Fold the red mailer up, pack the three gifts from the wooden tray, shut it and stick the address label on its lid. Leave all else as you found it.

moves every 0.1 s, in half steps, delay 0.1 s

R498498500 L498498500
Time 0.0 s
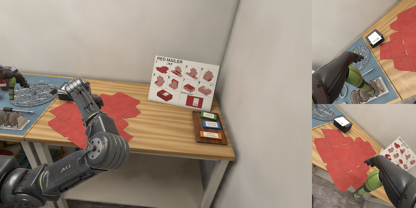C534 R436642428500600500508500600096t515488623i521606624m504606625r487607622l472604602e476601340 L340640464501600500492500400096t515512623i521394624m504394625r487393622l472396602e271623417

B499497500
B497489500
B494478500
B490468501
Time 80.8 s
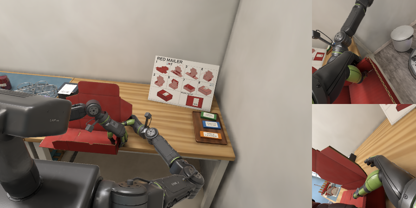C534 R461671456400505508508516598096t515487623i521606624m504606625r487607622l472604602e542662361 L466682424500600500401500510004t516458622i521439625m504440624r488436620l472438609e373639399

hold
hold
R498500498501500496500
R497504495502498490500e507482507
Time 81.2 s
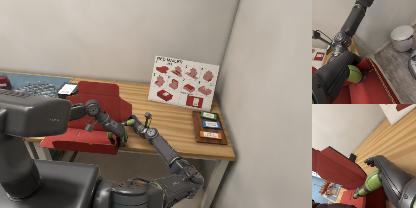C534 R461671456400505508508516598096t515487623i521606624m504606625r487607622l472604602e542662361 L465682424500600500401500510004t517458622i522440625m504440625r488436620l472439609e373639399

R495510495503496484500
R495514495504496478500t499501500
R493520493504496474500t497501500 L498500500
R491524492505494472500t493501500 L498504500
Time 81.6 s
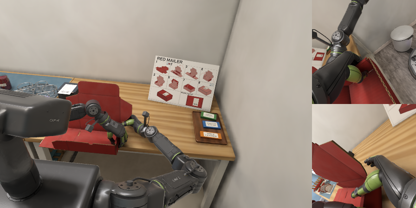C534 R460673456402518506508513599096t522488623i521606624m504606625r487607622l472604602e544656363 L465682424500600500401500510004t517459622i522440625m504440625r488436620l472439609e373639399

R490530490505494472500t490500500 L498506500
R488534490506494475500t488500500 L498510500t503478490m501508496l500501500
R490534490506494479500
R491534490505496483500t482502500 L498510500
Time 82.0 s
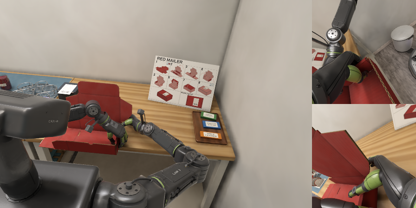C534 R460675455406535503506509599096t530486622i521606624m504606625r487607622l472604602e546647367 L466682424500600501401500510004t517459622i522440624m504440624r488436620l472439609e373640399

R491534490t479503501
Rt476503500
Rt474503500
Rt472504500
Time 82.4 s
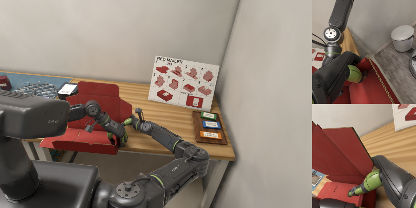C534 R460676456409540502506509599096t531487622i521606624m504606625r487607622l472604602e546642369 L466682424500600501401500510004t517459622i522440624m504441624r488436620l472440609e373640399

Rt470504499
hold
R494532489506496499500
hold
